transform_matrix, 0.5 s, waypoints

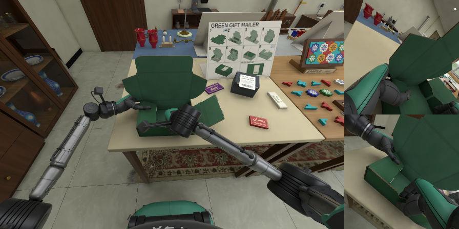R 418 -16 844, 0 1 -100, 99 13 0, 0, tips 15 38 124, 19 52 125, 4 51 124, -13 48 122, -27 50 109. L 541 77 862, -16 -95 -28, -99 14 8, 36, tips 23 -26 124, 21 -77 126, 4 -77 126, -13 -99 122, -27 -90 109. Base. Head -3 43. Camera 138 -4 1282, 63 -4 -77, -5 -100 1
right matrix: -0.128 0.992 0.001 0.418 0.992 0.128 0.015 -0.016 0.014 0.003 -1.000 0.844; gripper: 0.000; thumb: 0.015 0.038 0.124; index: 0.019 0.052 0.125; middle: 0.004 0.051 0.124; ring: -0.013 0.048 0.122; little: -0.027 0.050 0.109
left matrix: 0.034 -0.987 -0.157 0.541 -0.285 0.141 -0.948 0.077 0.958 0.077 -0.277 0.862; gripper: 0.036; thumb: 0.023 -0.026 0.124; index: 0.021 -0.077 0.126; middle: 0.004 -0.077 0.126; ring: -0.013 -0.099 0.122; little: -0.027 -0.090 0.109
base: 0.000 0.000 0.000
head: -0.052 0.752

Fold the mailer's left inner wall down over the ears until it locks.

right matrix: -0.126 0.992 -0.003 0.417 0.992 0.126 0.011 -0.017 0.012 -0.002 -1.000 0.842; gripper: 0.006; thumb: 0.015 0.034 0.123; index: 0.020 0.057 0.125; middle: 0.004 0.056 0.124; ring: -0.013 0.053 0.122; little: -0.027 0.055 0.109
left matrix: 0.027 -0.987 -0.156 0.538 -0.277 0.143 -0.950 0.075 0.961 0.069 -0.269 0.856; thumb: 0.015 -0.023 0.124; index: 0.021 -0.074 0.126; middle: 0.004 -0.073 0.124; ring: -0.013 -0.101 0.121; little: -0.028 -0.090 0.109
head: -0.049 0.753
